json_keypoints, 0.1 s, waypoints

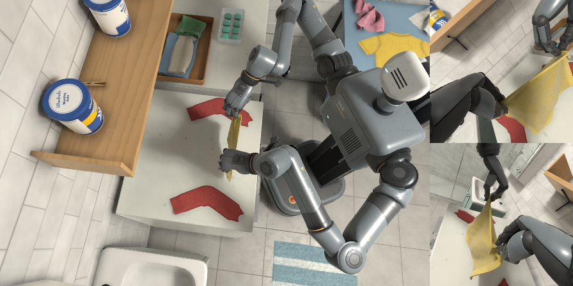R 461 -195 1122, 8 5 -100, 88 46 9, 0, tips 17 45 121, 24 57 124, 6 57 125, -13 51 121. L 552 -27 1119, 8 -6 -99, -79 61 -10, 0, tips 16 -38 124, 24 -50 125, 6 -50 125, -13 -47 121. Base. Camera 692 213 2095, -11 -31 -94, -94 34 0
{"right": {"points": [451.4, -200.4, 1241.5, 452.1, -199.5, 1121.1, 469.8, -190.3, 1122.9], "thumb": [16.9, 45.3, 121.1], "index": [24.4, 57.0, 124.5], "middle": [5.6, 57.1, 124.6], "ring": [-12.9, 51.0, 121.3]}, "left": {"points": [542.1, -19.0, 1238.3, 543.7, -20.6, 1117.9, 559.4, -32.8, 1119.9], "thumb": [15.9, -38.4, 124.1], "index": [23.7, -50.1, 124.8], "middle": [5.6, -49.5, 125.5], "ring": [-12.6, -47.4, 121.1]}, "base": [0.0, 0.0, 0.000]}

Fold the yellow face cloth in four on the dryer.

{"right": {"points": [451.2, -199.8, 1241.8, 451.9, -199.0, 1121.4, 469.6, -189.8, 1123.2], "thumb": [20.1, 66.4, 109.8], "index": [23.5, 40.9, 117.2], "middle": [5.6, 48.4, 120.8], "ring": [-13.1, 51.8, 121.3]}, "left": {"points": [542.7, -18.5, 1238.1, 544.5, -20.4, 1117.7, 560.2, -32.6, 1119.8], "thumb": [21.0, -72.0, 107.9], "index": [21.8, -31.3, 116.1], "middle": [5.6, -37.8, 118.8], "ring": [-13.0, -47.3, 121.1]}}
